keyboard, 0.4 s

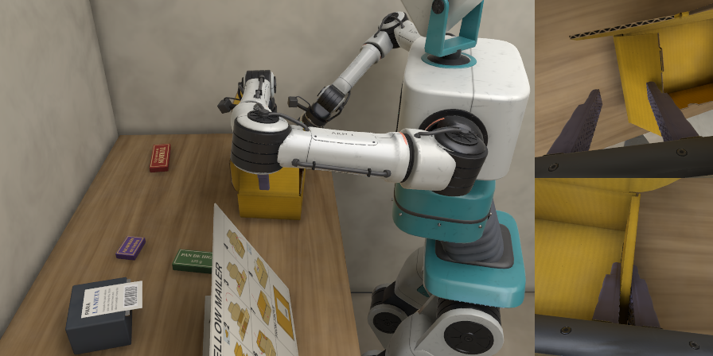R 11 777 1301, -57 82 6, 12 1 99, 9. L -21 652 1038, 3 98 20, 13 -20 97, 62. Base. Camera 804, -2 54 84, 100 3 0

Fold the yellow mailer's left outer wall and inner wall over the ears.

R> x3 L> d3 f37 w29 i2 z16
